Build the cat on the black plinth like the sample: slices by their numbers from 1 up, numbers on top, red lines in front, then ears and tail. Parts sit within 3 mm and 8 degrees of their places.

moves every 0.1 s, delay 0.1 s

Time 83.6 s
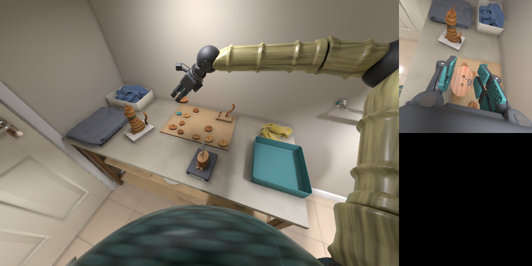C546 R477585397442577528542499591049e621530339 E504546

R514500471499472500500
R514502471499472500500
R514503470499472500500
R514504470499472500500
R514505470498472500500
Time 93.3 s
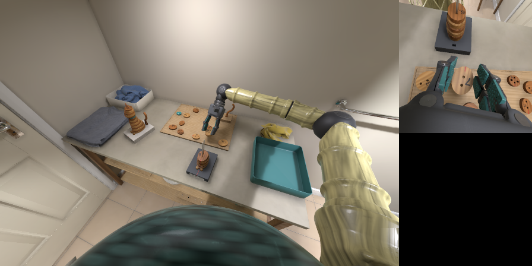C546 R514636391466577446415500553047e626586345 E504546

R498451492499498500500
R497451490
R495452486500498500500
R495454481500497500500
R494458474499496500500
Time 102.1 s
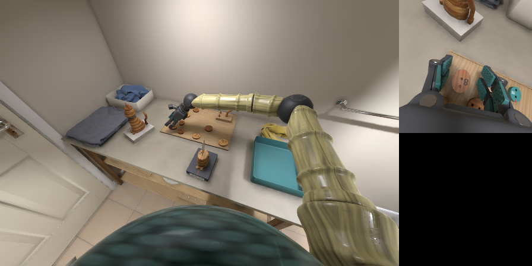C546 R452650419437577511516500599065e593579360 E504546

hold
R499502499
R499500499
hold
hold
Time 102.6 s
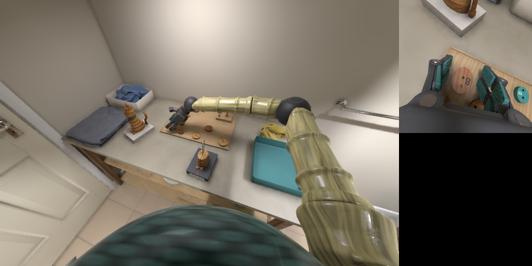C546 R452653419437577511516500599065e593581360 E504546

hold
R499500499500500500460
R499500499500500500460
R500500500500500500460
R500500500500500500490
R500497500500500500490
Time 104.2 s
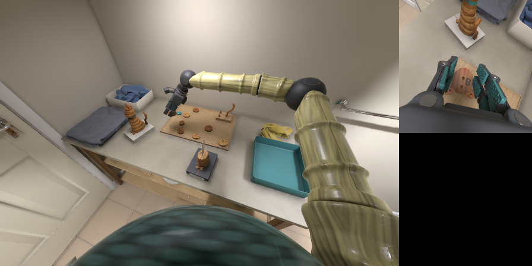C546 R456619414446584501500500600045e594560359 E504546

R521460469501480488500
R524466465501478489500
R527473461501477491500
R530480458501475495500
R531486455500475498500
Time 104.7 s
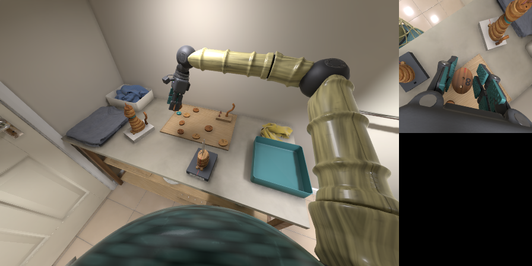C546 R468599397466593487464499593045e598545355 E504546

R531492455497476501500
R531497454495476504500
R531502454492477506500
R532505453490478508500
R532509454489479508500
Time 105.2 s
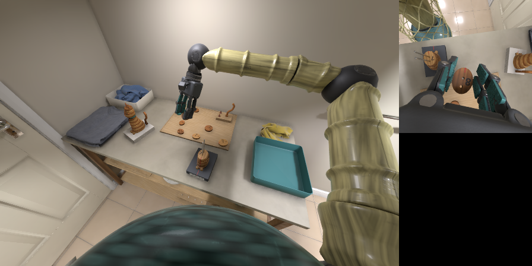C546 R485595372471591470427499569045e615550349 E504546

R531511454488481507500
R528512458488484506500
R524512465490487504500
R518510473493491502500
R511507482496495501500
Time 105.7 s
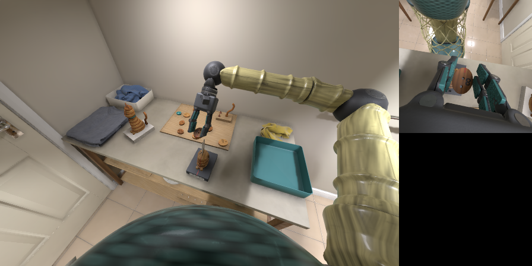C546 R501600350474579445410499543045e629564343 E504546

R506504490498497501500
hold
hold
hold
hold
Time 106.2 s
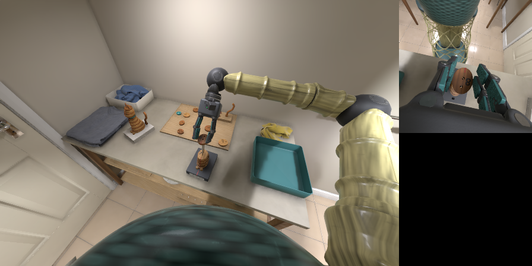C546 R504602344475577441407500538045e632567341 E504546

R499501500
R499502500
R499503499500501500500
R499504499
R500505500
R500506500
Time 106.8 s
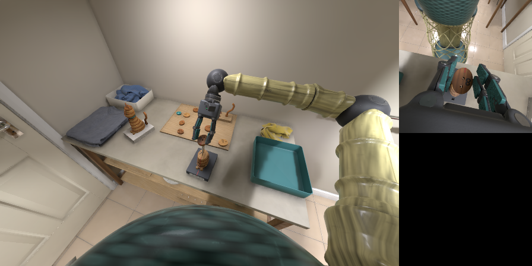C546 R504603344475577441408500539045e632568341 E504546

R499506500e499506501
R499506500e499506501
R500506500e500503500
R500506500e500505500
R499505500e500503500
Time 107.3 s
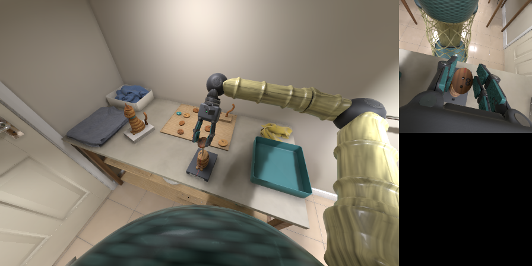C546 R504607344475577441408500539045e632571341 E504546

R499505499e500502502
R499505500
R500503500
hold
R499500500
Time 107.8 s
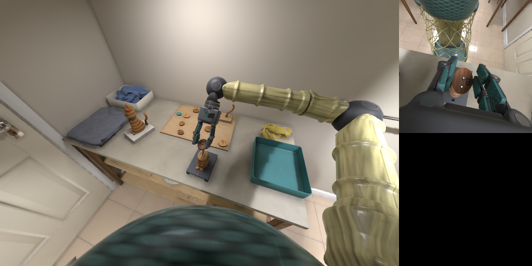C546 R504611344475577441408500539045e633573341 E504546

hold
hold
R500502500
R500505500
R500511500
R500518500
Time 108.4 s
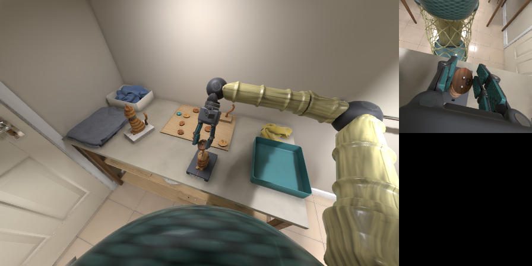C546 R504612344475577441408500539045e633573341 E504546

R500524500
R500528500
R500528500
R500524500
R500517499
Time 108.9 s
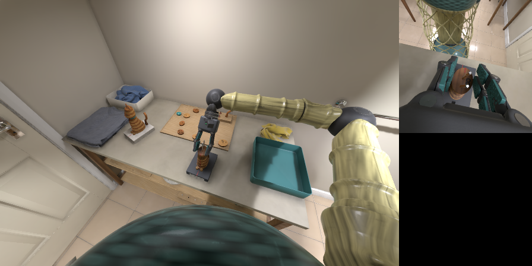C546 R504625344475576441408500539045e633579341 E504546

R499511499
R499506500
hold
R500500500
hold
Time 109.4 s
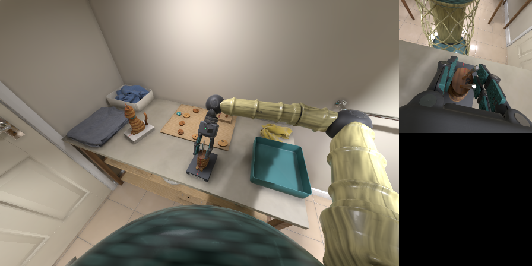C546 R504630344475577441408500539045e633582341 E504546

R500500500500500500522
hold
hold
hold
hold
R501498503
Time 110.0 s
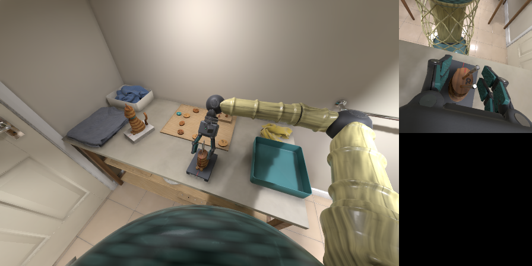C546 R504630344475577441408500539067e633582341 E504546

R503496507
R505493514
R508489520
R511487525
R512486528e500496500
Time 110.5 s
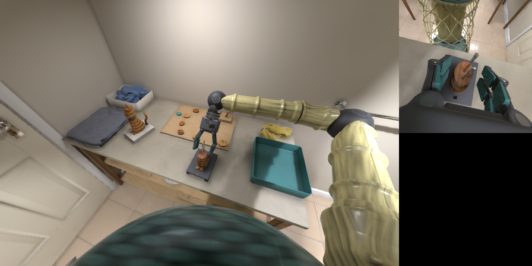C546 R506627350475576441408500539067e633580341 E504546

R511487531502501498500
R509489535505502497500
R501499539511505494500
R491512542518509491500
R483522541521510489500
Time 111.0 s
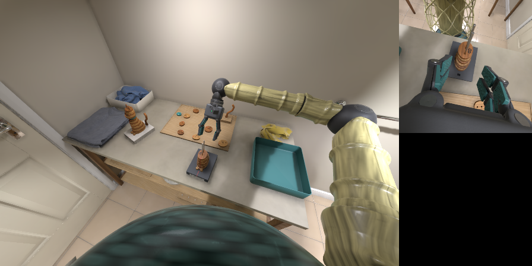C546 R511623369476582448409500542067e631576342 E504546

R480528538521511488500
R478530536520511487500e472488516
R478532533520510487500e466491518
R480530528517508489500e468493516
R483526523514507491500e470494514
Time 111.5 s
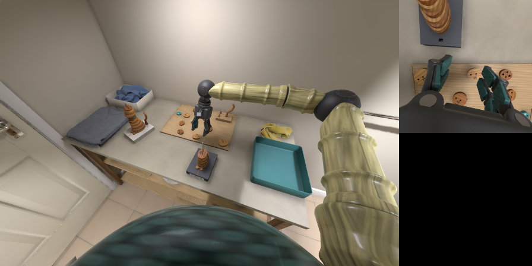C546 R501636389490598485419501559067e616567351 E504546

R488520516510505493500e478499510
R492513509506503496500
R496507504
hold
hold
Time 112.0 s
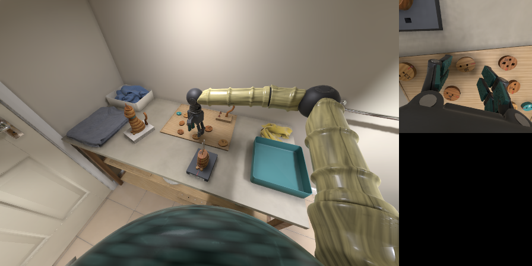C546 R495646397500600499424500565067e606567355 E504546

R499504500
R500510500
R500518500
R500522500
R500519499
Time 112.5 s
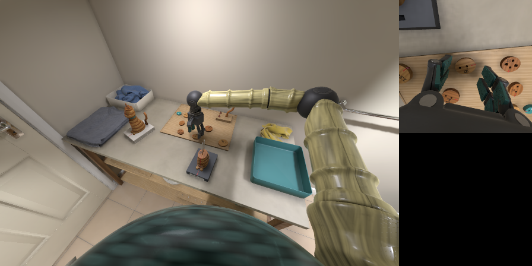C546 R495650397500600500424500565067e606569356 E504546

R500513499
R500506500
hold
hold
R499500499
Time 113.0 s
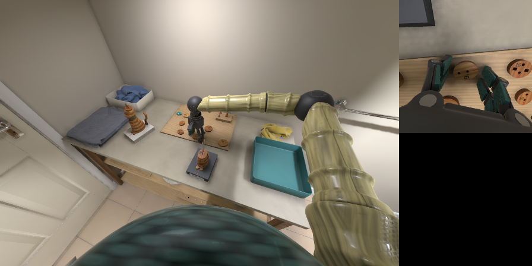C546 R495657397500600500424500565067e605572356 E504546

hold
hold
R500500500500500500460
R500500500500500500460
R500499500500500500460
R500499500500500500460
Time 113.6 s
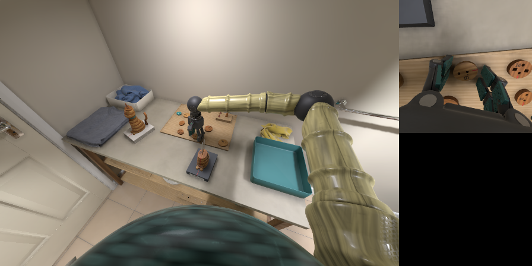C546 R495657397500600500424500565055e605572356 E504546

R500500500500500500490
R499500500500500500490
R499497500500500500490
R500492500
R500484499
R500474499500499499500
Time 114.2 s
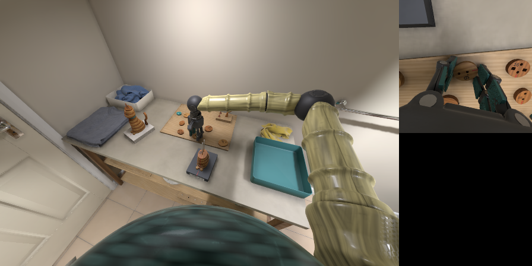C546 R495655397499600500424500565048e605571356 E504546

R500464499500497499500e502482498
R500456498500495500500e503479497
R501451496500494500500e504477496
R501449494500492500500e505476495
R501449491500489500500
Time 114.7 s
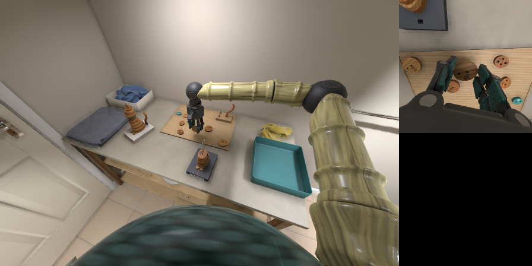C546 R495635396500600500420500560048e607561354 E504546

R502450487499486500500
R503452482499482499500
R503455477499478499500
R504462474499476500500e510486492
R505471471499475500500e512492492
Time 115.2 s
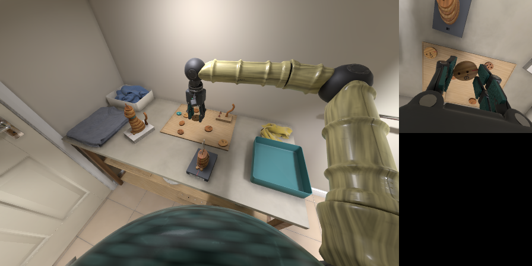C546 R497608388500600501406500533048e611547350 E504546

R506479469500474500500e513495492
R506486468500474499500
R505494466499474499500
R505500465499474500500
R507505463499474500500
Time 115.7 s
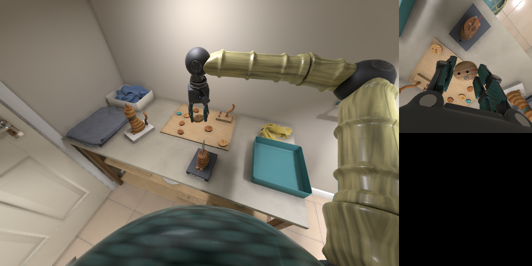C546 R500597371500600501401500486048e618544346 E504546

R508510461499474500500
R507513462499477500500e510514497
R505515467499482500500
R504514475499487500500
R502510483499492500500
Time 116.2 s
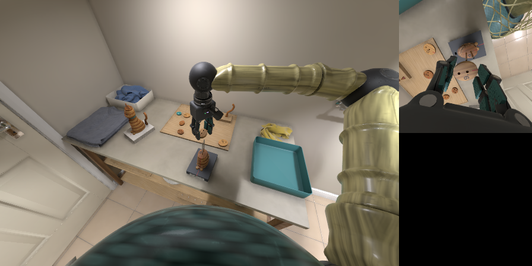C546 R504602351500600501416500445048e624549343 E504546

R501505491
R500502497
hold
hold
hold
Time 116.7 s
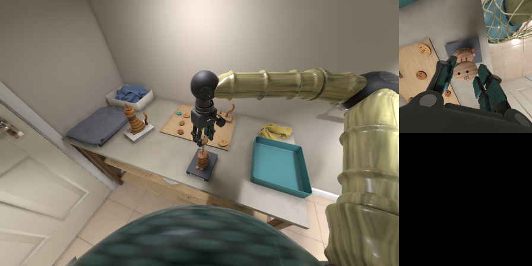C546 R505605346500600500421500439048e625550343 E504546

hold
R500501500
R500503500
R500505499
R499506499
R499506500
R500505500
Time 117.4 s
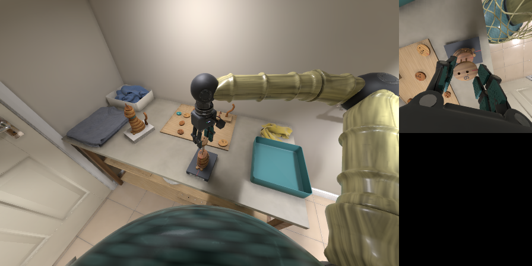C546 R505608346500600500421500439048e625551343 E504546

R500506499
R500506499
R499505500
R499506500
R500506500
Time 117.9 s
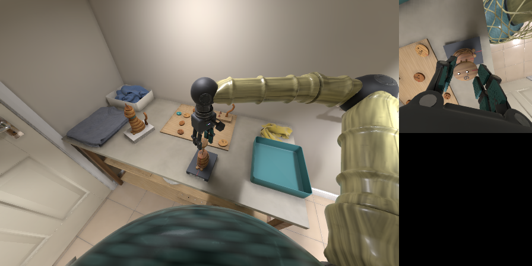C546 R505611346500600500421500439048e625553344 E504546

R500505499
R500503499
hold
hold
R499505500
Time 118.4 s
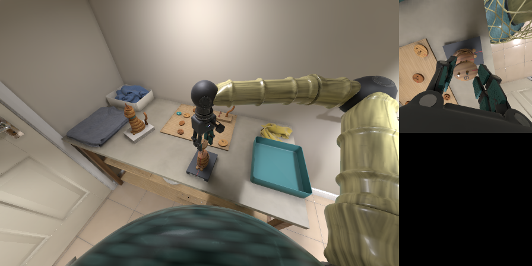C546 R505612346500600500421500439048e625554344 E504546

R499510500
R500518500e499511502
R500525500e499518503
R500528500
R500527500
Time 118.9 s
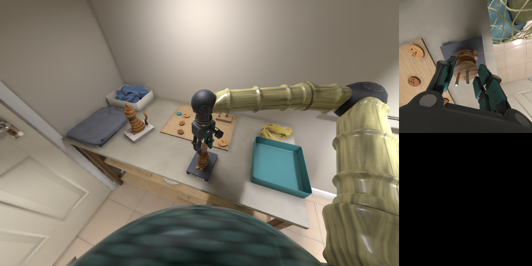C546 R505622346500600500421500439048e625559345 E504546

R500520500
R500512500
R500505500
hold
hold
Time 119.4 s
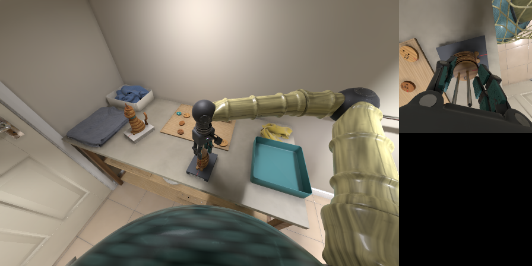C546 R505630346500600500421500439048e625564345 E504546

hold
R500500500500500499518
hold
hold
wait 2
R499495500
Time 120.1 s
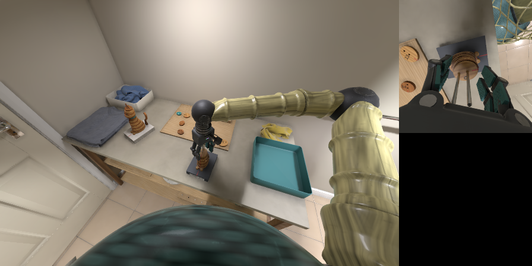C546 R505630346500600500421500439066e625563346 E504546

R499489500
R500480500e502490498
R500473500e501488498
R499468499e500485498
R499467500
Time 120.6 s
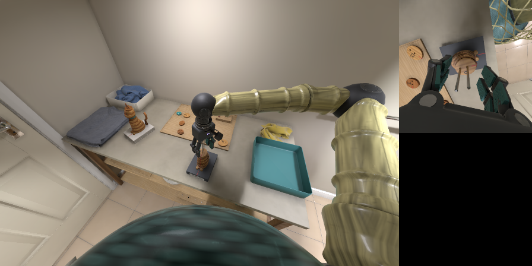C546 R505622346500600500420500439066e625559345 E504546

R498466504500502500500
R496468510500506500500
R489481524500513500500
R482496539500518500500e480498511
R479506547500519500500
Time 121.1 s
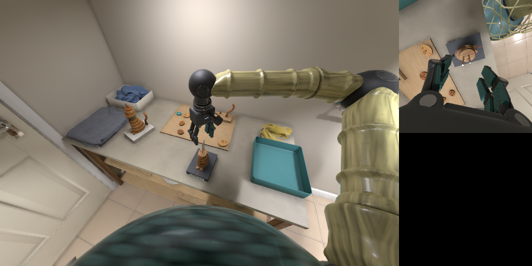C546 R502605352500600500415500448066e622550345 E504546

R480511548500518500500
R481513546501517500500
R481515545501517500500
R480517545501516500500e473511514
R480520545501516500500
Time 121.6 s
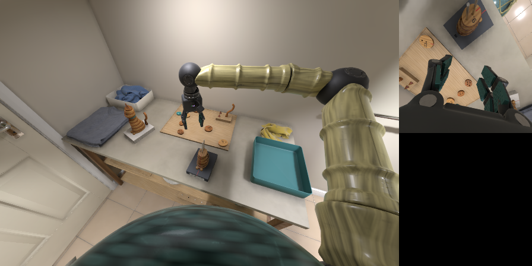C546 R492611377500600499402500479066e609551352 E504546

R480521545501516501500
R480521544502515501500
R481523542502514500500
R482525542501514500500
R482527542501514500500e470518510
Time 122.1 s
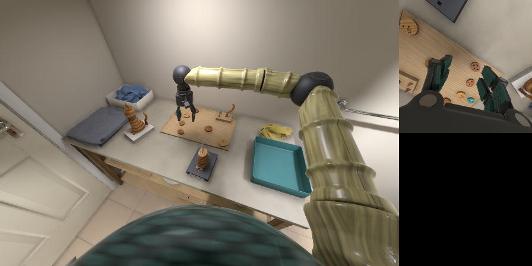C546 R481622401500600499400500508066e593557359 E504546

R483529541502513500500e470519509
R483531538502512500500e469519508
R484531535501511500500e470519506
R487531529501509500500e473518505
R491527522502507500500e481516503
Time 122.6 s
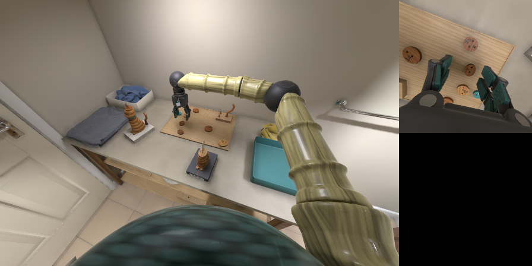C546 R471637422500600499405501531066e575567363 E504546

R494519514502504501500
R496512507501502501500
R498506503501501500500
hold
hold
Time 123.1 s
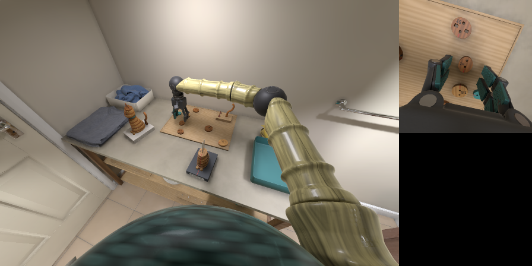C546 R468646429500600499408500539066e568573364 E504546

hold
R500505500500500500489
R500511500
R500518500
R500522500
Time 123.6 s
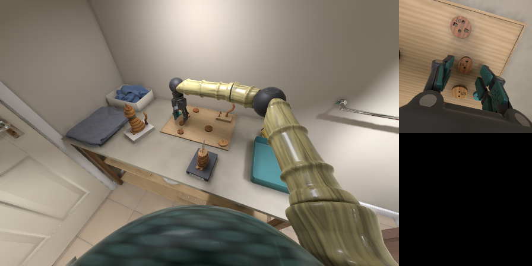C546 R468648429500600500408500539055e568574364 E504546

R500519500
R500513499
R500506499
hold
hold
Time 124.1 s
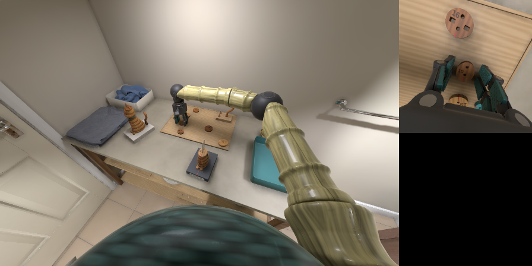C546 R468657429500600500408500538055e568578364 E504546

R500499500500500500460
R500499500500500500460
R500500500500500500460
R500500500500500500490
R500499500500500500490
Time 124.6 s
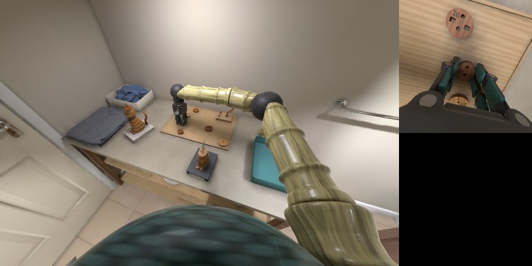C546 R468656429500600500408500538036e568578364 E504546

R500495500500500500490
R500488500
R500476500500502500500
R500465499500504500500
R500456497500507500500
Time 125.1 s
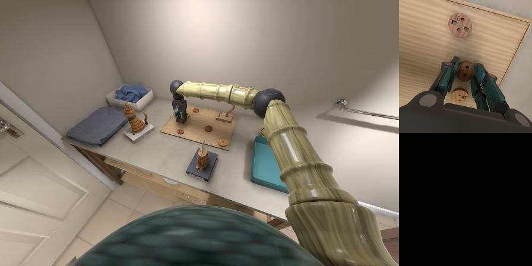C546 R469649429500600500409500541036e568575364 E504546

R501449495500511500500
R503447492500514500500
R505447489500517500500e512473496
R507449485499521500500
R507451482499524500500
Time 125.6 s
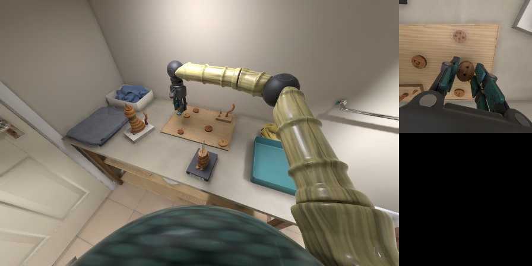C546 R470622425500600501422499562036e573560363 E504546

R508456479499526500500
R509462477499527500500
R510468477499528500500
R511473477499528500500
R510477475499527500500
